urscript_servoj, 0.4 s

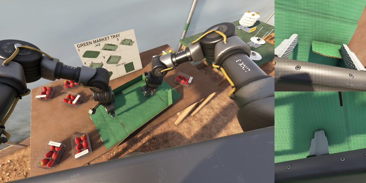R joints 89 20 -126 97 -46 -15 -40, 533 -160 16, 20 8 -98, 41 -91 1, 0. L joints 89 8 -120 106 -65 -17 121, 456 103 38, 15 6 -99, 90 41 16, 100. Torso joints 824. Base. Camera 117 -12 660, 57 -10 -82, -18 -98 0
servoj([1.5530, 0.3468, -2.2024, 1.6883, -0.8062, -0.2546, -0.6955]) # right
rq_move(255) # right
servoj([1.5487, 0.1370, -2.0995, 1.8467, -1.1416, -0.2991, 2.1152]) # left
rq_move(23) # left
set_torso([0.824])
set_base([0.000, 0.000, 0.0000])

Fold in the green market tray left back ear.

servoj([1.5287, 0.3400, -2.2091, 1.6587, -0.7896, -0.2519, -0.7116]) # right
servoj([1.5500, 0.1497, -2.0396, 1.8828, -1.1384, -0.1861, 2.1284]) # left
